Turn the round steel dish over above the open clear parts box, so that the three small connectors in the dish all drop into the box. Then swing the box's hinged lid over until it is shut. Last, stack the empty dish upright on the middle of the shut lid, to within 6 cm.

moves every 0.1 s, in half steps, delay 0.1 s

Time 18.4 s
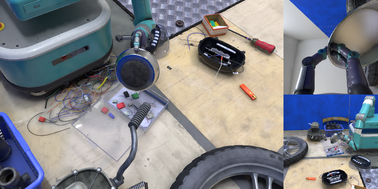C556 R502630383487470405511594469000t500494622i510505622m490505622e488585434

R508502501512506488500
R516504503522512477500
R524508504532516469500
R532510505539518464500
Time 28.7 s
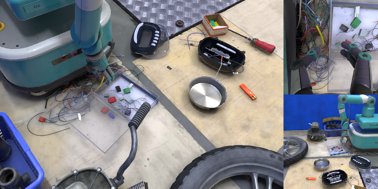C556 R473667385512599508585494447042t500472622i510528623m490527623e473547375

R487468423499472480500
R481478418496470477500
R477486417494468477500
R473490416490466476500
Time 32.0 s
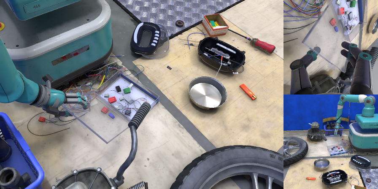C556 R458659347555581520576442529043t500471622i510528623m490528623e425550352

R543448544493494519500
R546456550492494521500
R548466555490492525500
R547476557485492530500
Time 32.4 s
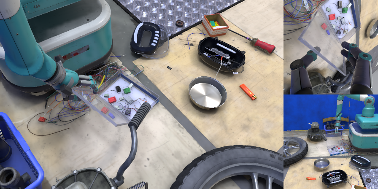C556 R466649355543589517582453534043t500471622i510528623m490528623e438534358

R545486556483490532500
R541492556482490534500
R536502553483490532500
R532508550483488532500
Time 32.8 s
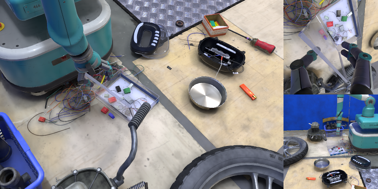C556 R475645366521597509587477543043t500471622i510528623m490528623e457525370

R529518547481486531500
R527524545479484529500
R526524541479484529500
R524520537477482527500
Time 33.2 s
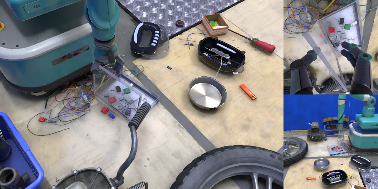C556 R481648375499600497585502553043t500471622i510528623m490528623e474527384

R523518532478480525500
R524518528478480525500
R526522529478478523500
R526528529480474521500
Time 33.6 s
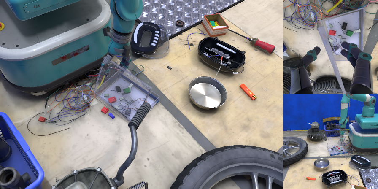C556 R486652382482596480574527561043t500471622i510528623m490528623e485533398

R526532525481472519500
R525534520483472519500
R526538516483470517500
R524540514486470514500
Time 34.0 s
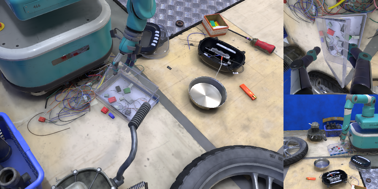C556 R491658386474589463557545569043t500471622i510528623m490528623e492544411

R522540512490472511500
R518538511493474507500
R514532511497476504500
R514528513500476502500
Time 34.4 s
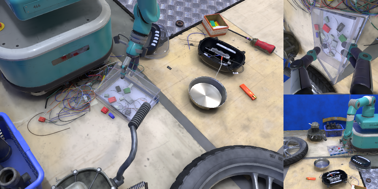C556 R495666389474583451538555574043t500471622i510528623m490528623e494555418

R518518515502476500500
R519510517502476500500
R517502517502480500500
R515500517502484500500
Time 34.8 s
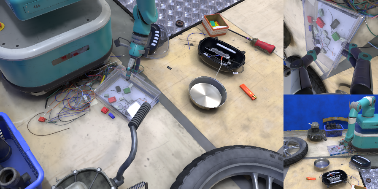C556 R499670392482583447524556580043t500471622i510528623m490528623e494559422

R512500512502488500500
R507500507
hold
R502500502500498498500
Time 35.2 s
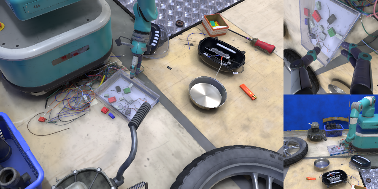C556 R501671394486584447517555582043t500471622i510528623m490528623e494559425

hold
R500500500500500500500
hold
hold
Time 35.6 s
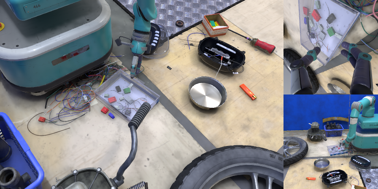C556 R502671394487584447516555582043t500471622i510528623m490528623e494559425

R508496499501506494500t500504500i500495500m500496500
R518494501502514486500t500508500i500492500m500493500
R534488502504526474500t500507499i500494499m500494499
R546486504504536464500t500502500i500497500m500498500
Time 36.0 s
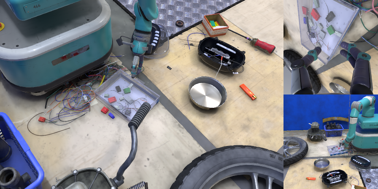C556 R503670394488585448522553582037t500474622i510525623m490525623e494558424

R556486503507542459500t500504500i500495500m500495500
R558488504507544457500t500503501
R558490504509544457500
R558492504511546457500t500510497i500491497m500492498
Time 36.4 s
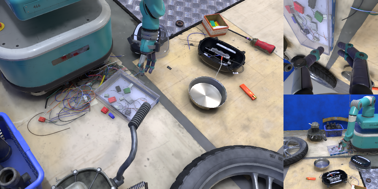C556 R514667395498588453557540572026t500480622i510520623m490520623e494555423

R558492504513546458500t500501500i500499500m500499500
R556494505513546458500
R556494505515546460500
R556496503515546460500
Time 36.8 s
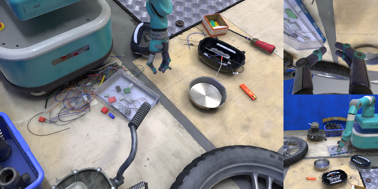C556 R526666396510590458586513550019t500483622i510516623m490516623e494554421

R554494503517546460500
R554494503519546461500
R554494503518548463500
R550496502518548463500
